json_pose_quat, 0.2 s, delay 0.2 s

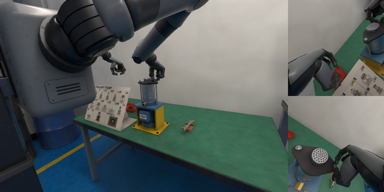R 579 -52 311, -1 0 -100, 100 -10 -1, 1, tips 17 34 107, 25 57 108, 6 45 64, -13 42 57. L 551 253 352, 1 1 -100, -97 26 -1, 6, tips 18 -31 108, 25 -62 109, 6 -43 74, -13 -40 67. Base. Camera -94 -499 456, 74 61 -27, 62 -78 -8
{"right": {"position": [0.579, -0.052, 0.311], "rotation": [0.001, -0.740, -0.672, 0.003], "gripper": 0.001, "thumb": [0.017, 0.034, 0.107], "index": [0.025, 0.057, 0.108], "middle": [0.006, 0.045, 0.064], "ring": [-0.013, 0.042, 0.057]}, "left": {"position": [0.551, 0.253, 0.352], "rotation": [0.004, -0.610, 0.793, 0.000], "gripper": 0.006, "thumb": [0.018, -0.031, 0.108], "index": [0.025, -0.062, 0.109], "middle": [0.006, -0.043, 0.074], "ring": [-0.013, -0.040, 0.067]}, "base": [0.000, 0.000, 0.000]}

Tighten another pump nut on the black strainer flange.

{"right": {"position": [0.577, -0.051, 0.311], "rotation": [-0.006, -0.962, -0.272, 0.000], "gripper": 0.000, "thumb": [0.019, 0.042, 0.104], "index": [0.025, 0.050, 0.104], "middle": [0.006, 0.045, 0.063]}, "left": {"position": [0.552, 0.254, 0.351], "thumb": [0.018, -0.030, 0.108]}}
